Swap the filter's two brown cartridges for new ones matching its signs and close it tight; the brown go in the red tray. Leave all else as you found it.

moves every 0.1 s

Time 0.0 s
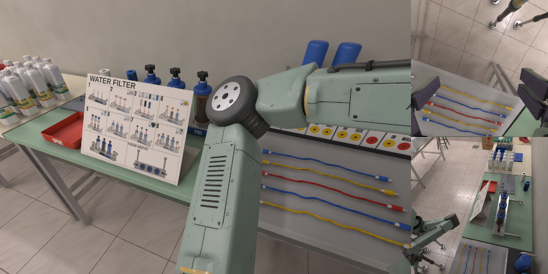C537 R575571269500600500400500498120e514543327

hold
R500497500
R500490500e500491500
R500482500e500482500
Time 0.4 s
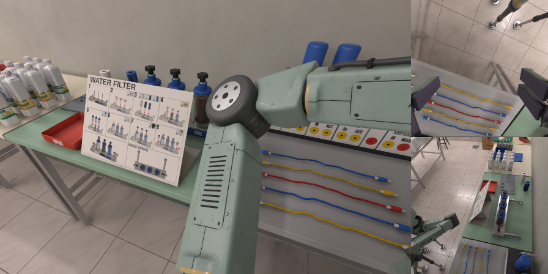C537 R575570269500600500400500498120e514544327

R500478500e500478500
R500481500e500480500
R500487500e500485501
R500494500
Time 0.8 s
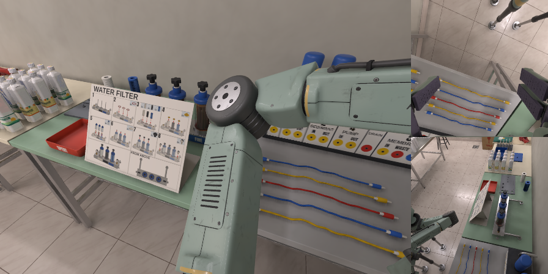C537 R575571269500600500400500498120e514544327

hold
hold
hold
hold
hold
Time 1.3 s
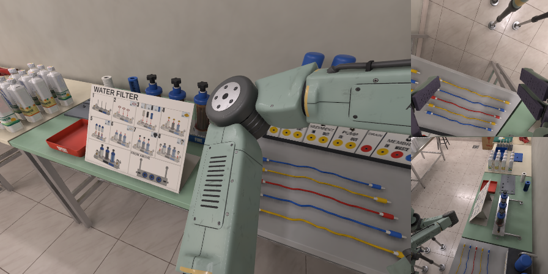C537 R575571269500600500400500498120e514543327

R502501500500500499500
R506501501500501497500e497500501
R510502501500501494500e494499501
R513502502500501492500e492499501
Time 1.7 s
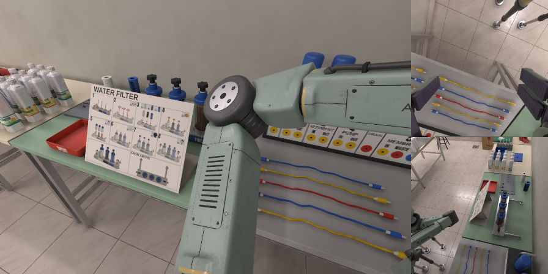C537 R578571269506600500400506499120e513543327

R516502503499502490500e491500501
R520502505500503488500e489500502
R524501506501504486500e488499501
R527499507502505484500e486499501
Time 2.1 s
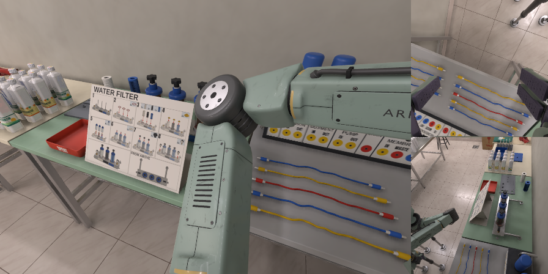C537 R587572272524597500403524504120e509543328

R530496509503506482500e484499501
R531493511504508480500e482499501
R532489512506509478500e480500501
R532485513509510477500e478500501
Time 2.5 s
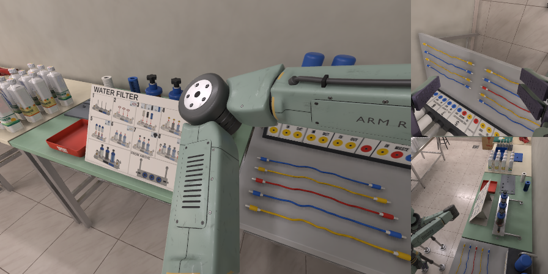C537 R601569276551586502415550518120e502542328

R532481514512512476500e477498499
R530476514515514475500e475499499
R526472512517515474500e474500499
R522468508520517474500e472500498
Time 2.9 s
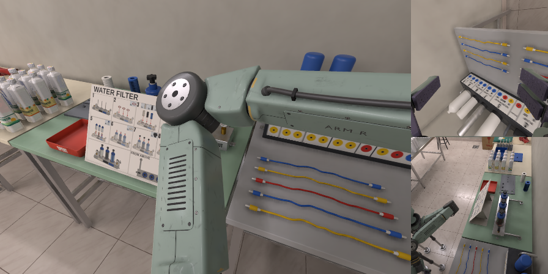C537 R613558282579561505445568548120e492542328

R517465504524518474500e471498496
R511464499527519474500e471499495
R504465493530521474500e470500494
R497469487533522475500e469500493
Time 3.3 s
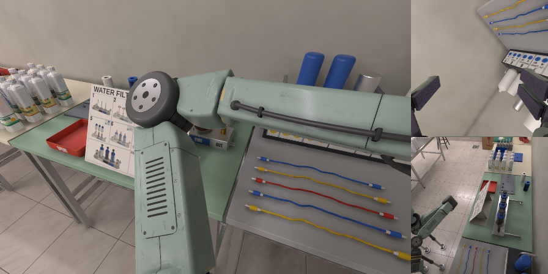C537 R617543281596526497488552584120e480541325

R491472482538522476500e471500492
R488475484545521476500e473501492
R489479494552517476500e477503493
R490485503557514476500e480504494
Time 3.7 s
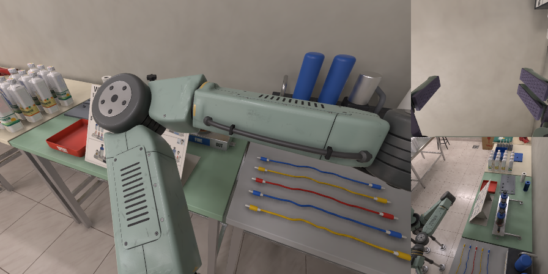C537 R612533276597501478522481596120e469540321

R488494505558512478500e482504494
R486505505559511480500
R484515505560512482500
R481525507560512484500e483501492
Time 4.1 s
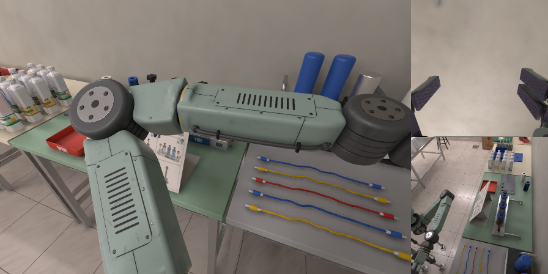C537 R606537278592502461519409538120e461541318

R479535510560513486500e483500491
R477543514559515489500e484501491
R472549522558517492500e483500489
R464543530549516499500e480498485
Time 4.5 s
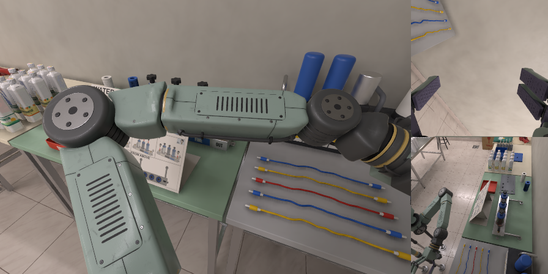C537 R594556286583528452503412453120e454542314

R457527537534511508500e477495481
R453514541522504514500e477494478
R448509544517499517500e478494477
R444508545515496520500e479494477
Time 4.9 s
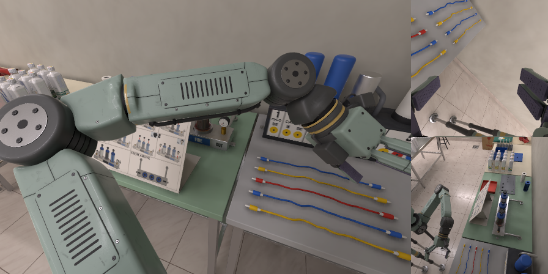C537 R573563304572558463515434426120e443542306

R441506545513494521500e482494477
R439504543511492521500e484495478
R437502540509490521500e486495479
R435499537508489520500e487494479
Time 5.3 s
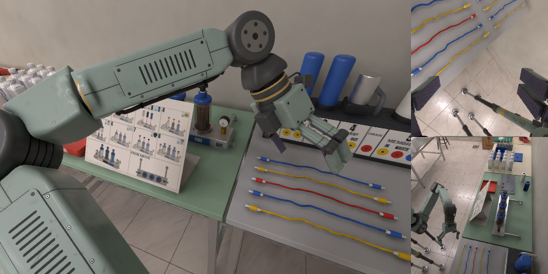C537 R545565322554582482542455421120e435541296

R435496532507488520500e488494479
R437494527506487519500e490495481
R439492522505486518500e492496483
R441490517504486516500e493496483
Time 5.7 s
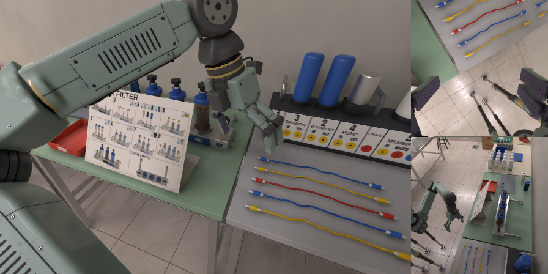C537 R518562333533594497565475428120e430540288

R446489512503487515500e494495484
R451489509502488513500e495495486
R458490505501489511500e496496488
R464491502501490510500e497497490
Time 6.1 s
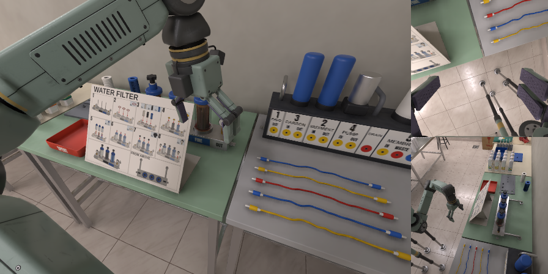C537 R497559336516599504579490440120e427539281

R472492501501491508500e498497492
R479493500500493506500e499497494
R484495500500495504500e499498495
R491497500500497502500e499499497
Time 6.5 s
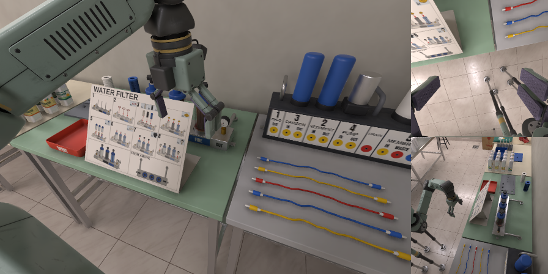C537 R488556336508600505585496447120e426538278

R497498499
hold
hold
hold
B500501500
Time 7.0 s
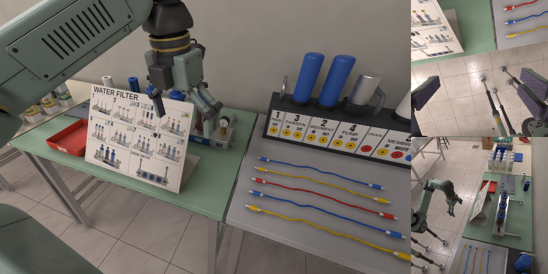C537 R488556336507600505585497448120e426538278

B502504498
B504508496
R499501501 B507513494
B510519492
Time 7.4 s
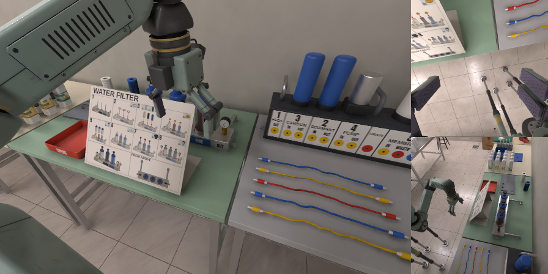C537 R488556336507600505585497448120e427538277

B512524490
B514528488
B516531486
B518534485
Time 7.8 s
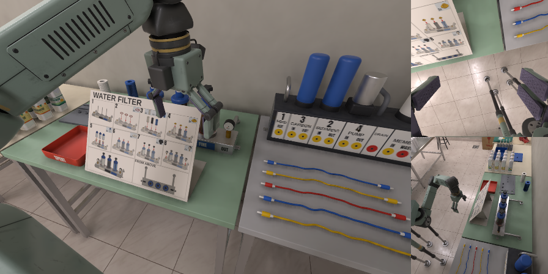C537 R488556336507600505585497448120e427538277

B520537484
B521540483
B522541482
B523543481
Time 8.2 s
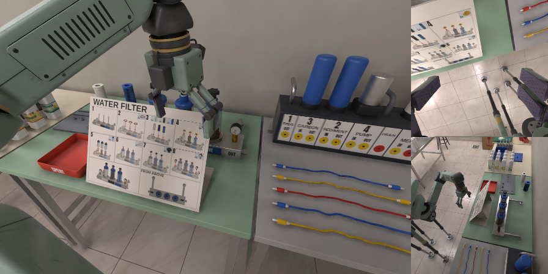C537 R488556336507600505585497448120e428538276

B523543481
B523543481
B522543481
B521541482
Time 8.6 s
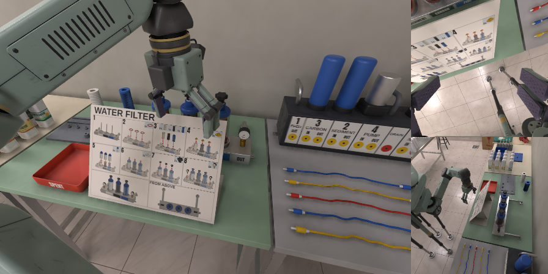C537 R488556336507600505585496448120e428538276

B520539483
B519536483
B518533485
B516530487
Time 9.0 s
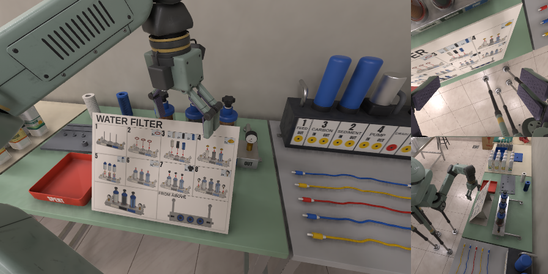C537 R488556336507600505585497448120e427538277

B514527489
B511522490
B509518492
B507513494
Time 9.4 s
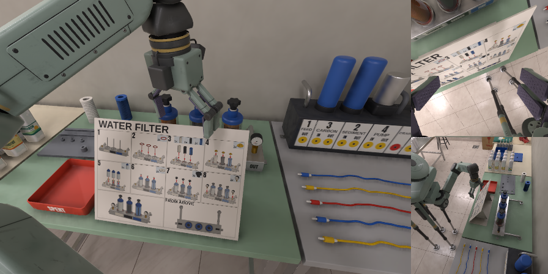C537 R488556336507600505585497448120e427538277

B504508497
hold
hold
hold
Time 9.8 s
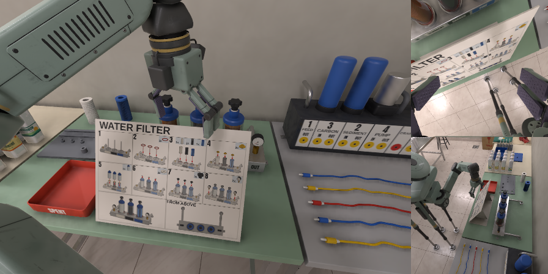C537 R488556336507600505585497448120e426538278

hold
hold
hold
R507501511501514501460
R514502523502529503460
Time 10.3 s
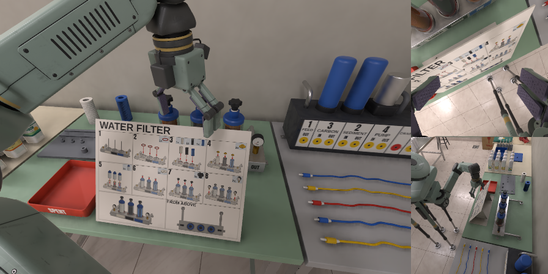C537 R490556339507600505577498436119e427539281

R519503533502539504460
R521503536502543504460e524502539
R523503538502547504460e527498535
R522502537503546504460e528502535
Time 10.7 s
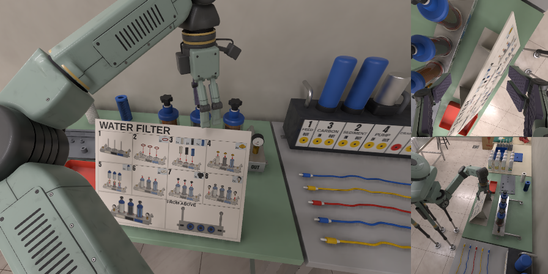C537 R499557355504600504523503403087e437540297

R522502538502547504462e530505535
R523503538501547504500e532502531
R523503537501547503500e533498526
R523503538501547502500e535497523
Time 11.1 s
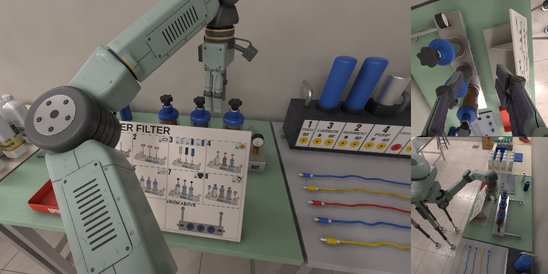C537 R509558371502600502454503411054e450541312

R522503539501548502500e537497522
R522502538501547502500e539496520
R522502537500546502500e543496518
R521502536500544501500e545496516
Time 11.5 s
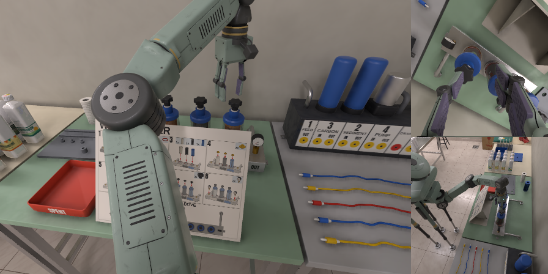C537 R518560387500600500408500461054e468540321

R517502529500536500500e538497511
R512501522501527500500e530497507
R506500512501515500500
hold
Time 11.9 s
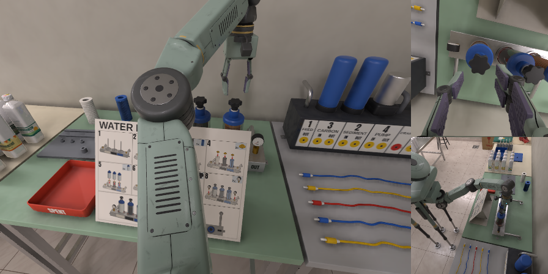C537 R522560395500600499400500493054e482539325

R499499501
hold
hold
R501505497501490500500
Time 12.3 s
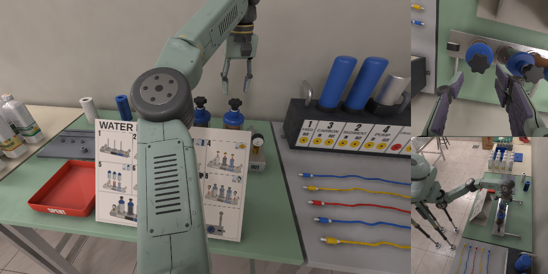C537 R522560395500600500400500491054e482539325

R501511493500480500500
R501514492500478500500
R501515494500480500500
R500518496500488500500
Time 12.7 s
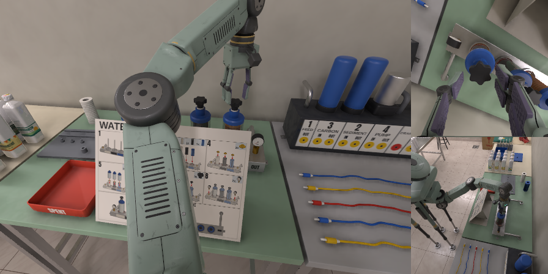C537 R523566392500600500407500462054e475541324

R500519499500496500475
R500513500
R500504500
hold
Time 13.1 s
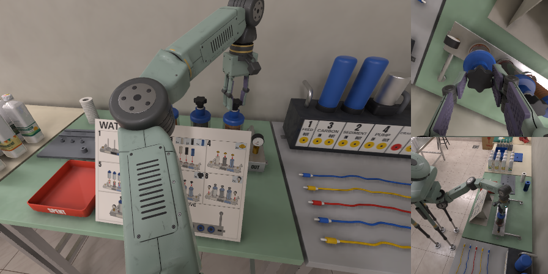C537 R523571392500600500408500461038e473543324

hold
hold
hold
hold
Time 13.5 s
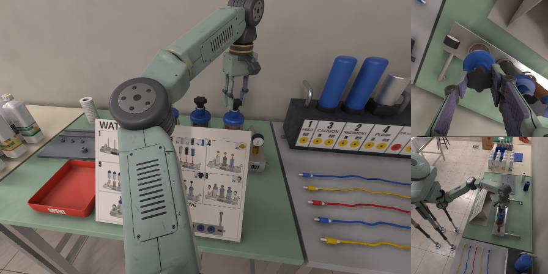C537 R523571392500600500408500461037e473543324

R501500500500496499500
R501500500500477499490
R501500500500456499500
R501500500500446499500
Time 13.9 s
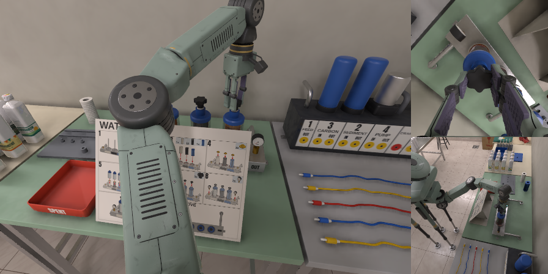C537 R523571391499600500432500426037e473542324

R501500500500444499500
R501500500500443499500
R501500501500443499500
R501500501500444499500
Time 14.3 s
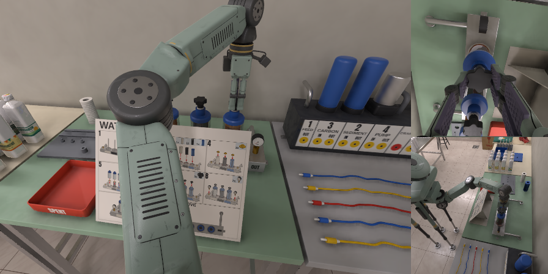C537 R523571391500600500510500400037e473539322

R501500501501443499500
R501500501501444500500
R501500501501443500500
R501500501501444500500
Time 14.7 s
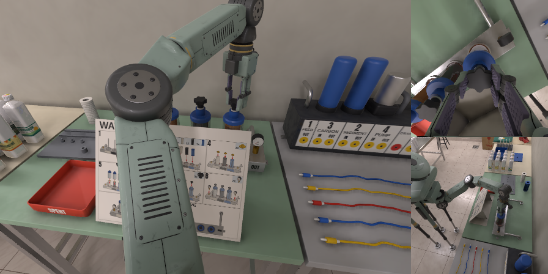C537 R523571391500600499580500441037e474536321

R501500501501443500500e499499499
R501500501501444500500
R500500501501444500500e500499500
R500500501501444500500e499500500
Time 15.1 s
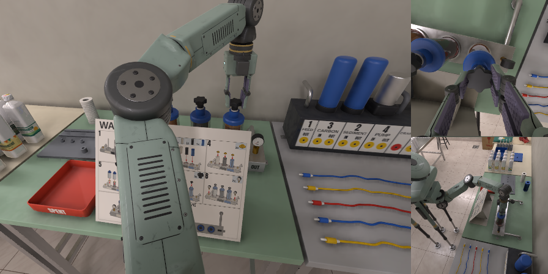C537 R523570391500600500598500520037e474536320

R500500501501442500500
R500500501501444500500e499501501
R500500501500443500500
R500500501500444501500
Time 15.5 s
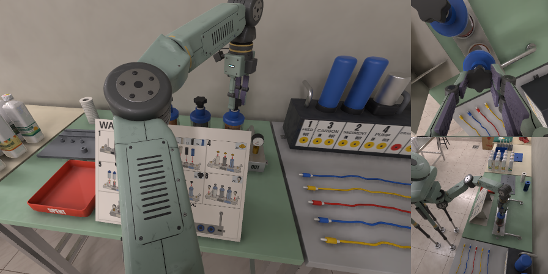C537 R523570391501600500551500586037e473536320

R500500501500442501500e502500501
R500500501500444501500
R500500501500444500500
R500500501500444500500
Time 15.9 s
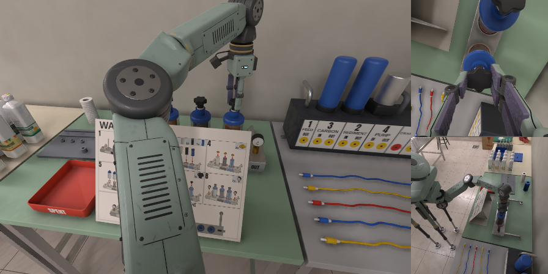C537 R523571392500600500471500596037e474534320

R500500501500447500513
R500500501500466500500e502498499
hold
hold
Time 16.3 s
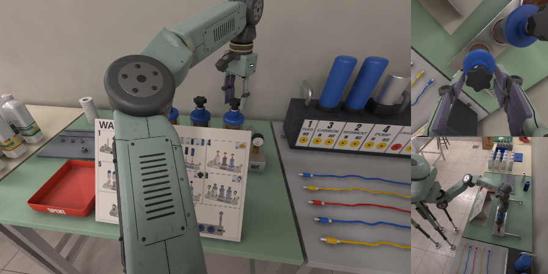C537 R523570392500600500436500577050e474533319

hold
hold
R499500499500525500500
R499500499500549500500
R499500499500559501500
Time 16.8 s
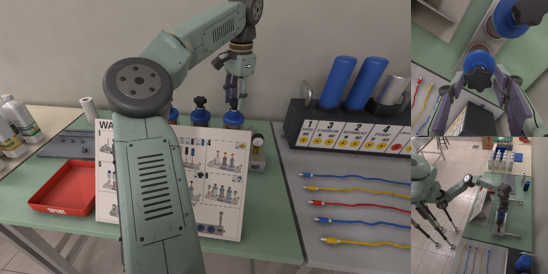C537 R523570391500600500467500594050e474534320

R500500500500560501500
R500500500500562500500
R500501500500561500500
R499500500500561500500
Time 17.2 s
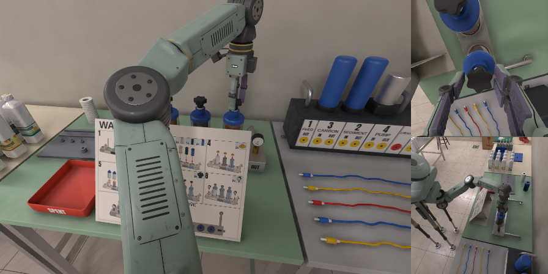C537 R523570391500600500553500585050e473538321

R500500500500560500500
R500500500500561500500
R500501500500561501500
R501500500500560501500
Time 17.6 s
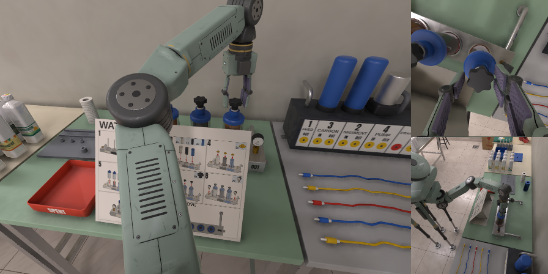C537 R522570391500600500599500512050e473541323

R501500500500560500500
R500500500500562500500
R499500500500560500500
R500500500500560500500
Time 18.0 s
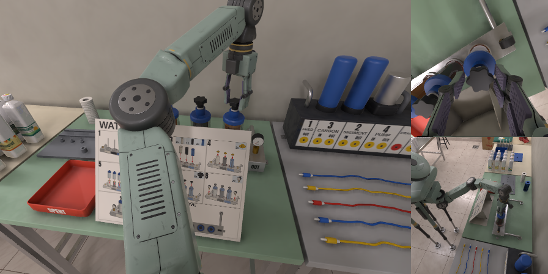C537 R522570391500600500572500430050e473544324

R500500500500561500500
R501500500500562500500
R500500500500561500500
R500500500500561500500
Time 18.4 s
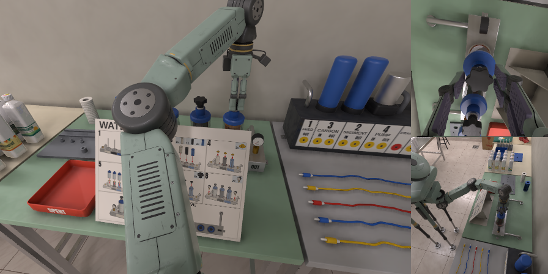C537 R523570391500600500490500401050e473546326

R500500500500561500500
R500500500500561500500e500498499
R500500500500560500500
R499500500500561501500
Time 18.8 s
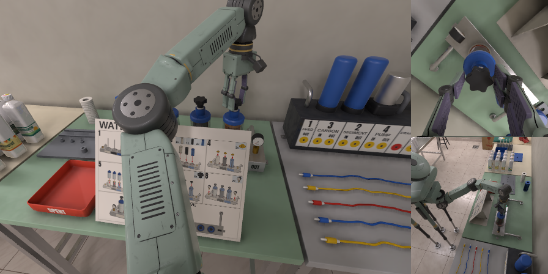C537 R523570391500600500416500446050e473546326

R500501500500556500479
R501500500500536500500
R500499500500513500500
hold
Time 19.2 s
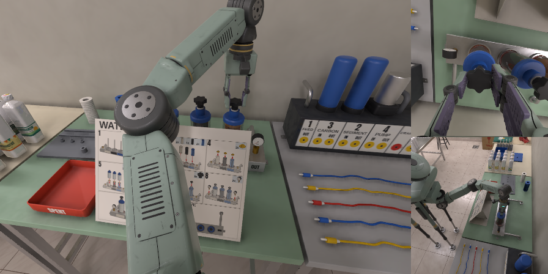C537 R523570391500600500400500497038e473547326

hold
hold
hold
hold
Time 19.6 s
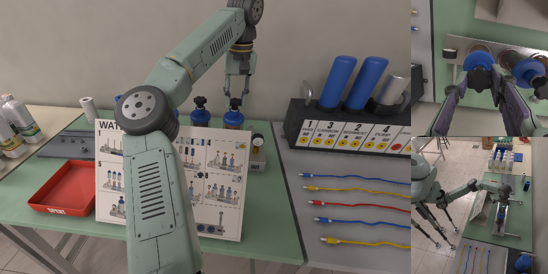C537 R523570391500600500400500497037e473547326

R500500500500496500500
R500500500500475500500
R500500500500453500500
R500500500500441500500
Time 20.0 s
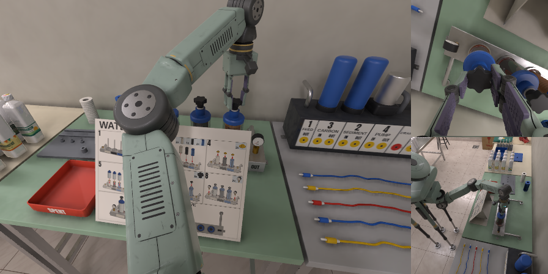C537 R523570391500600500408500462037e473547326

R499500500500440500500
R499500500500439500500
R499500500500440500500
R500500500500439500500
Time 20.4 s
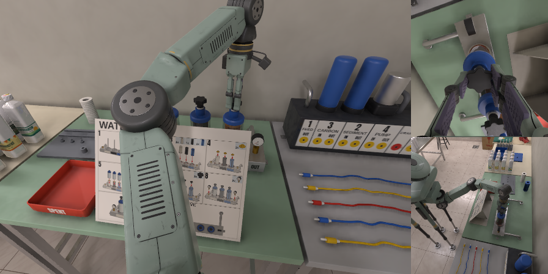C537 R523570391500600500470500404037e473544325

R499500500500438500500
R499500500500439500500
R499500500500439500500
R499500500500439500500
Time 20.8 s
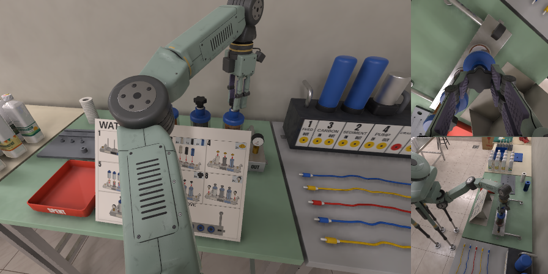C537 R523570391500600500556500417037e473541323

R499500500500438500500
R499500500500439500500
R499500500500439500500
R499500500500438500500
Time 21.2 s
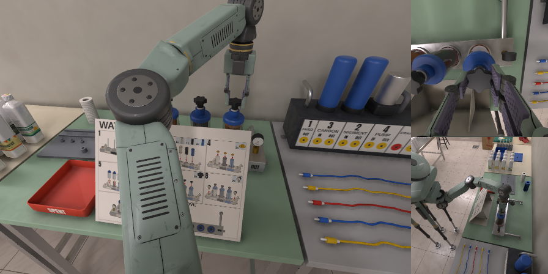C537 R523570391500600500600500492037e473538322

R499500500500438500500
R499500500500439500500
R500500500500440500500e500497499
R500500500500439500500
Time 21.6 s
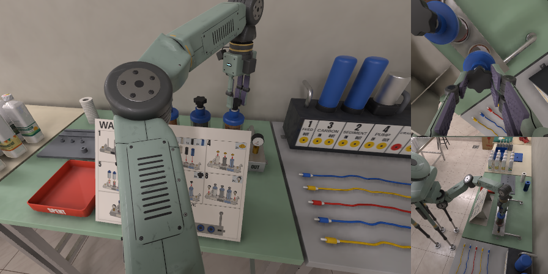C537 R523570391500600500568500574037e473536320

R500500500500439500500e500498499
R500500500500440500500e499502500
R500500500500443500500
R500500500500464500500
